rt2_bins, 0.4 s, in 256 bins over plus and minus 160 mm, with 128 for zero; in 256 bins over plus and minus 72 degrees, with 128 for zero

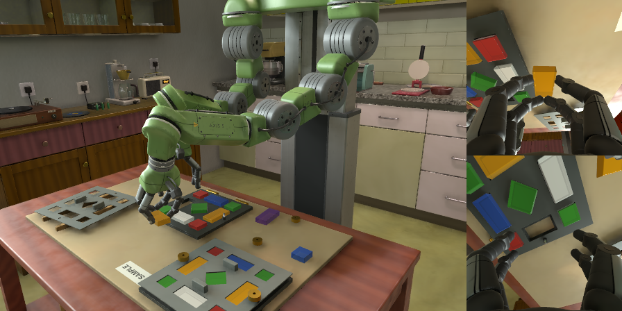R 473 -135 74, -1 1 -100, 91 -42 -1, 95, tips 18 -56 147, 18 55 147, -18 55 147, -18 -55 147. L 612 -50 70, -7 -33 -94, 98 -22 1, 30, tips 19 23 147, 18 -23 146, -18 -8 142, -18 7 142. Base. Camera 1101 660 480, -71 -64 -30, -66 75 -3

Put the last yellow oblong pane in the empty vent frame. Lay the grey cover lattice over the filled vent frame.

0 184 61 128 128 128 86 32 128 126 128 128 129 128 128 129 128 128 126 128 93 112 131 128 128 182 225 128 128 128 128 128 128 128 128 128 128 128 128 128 128 128
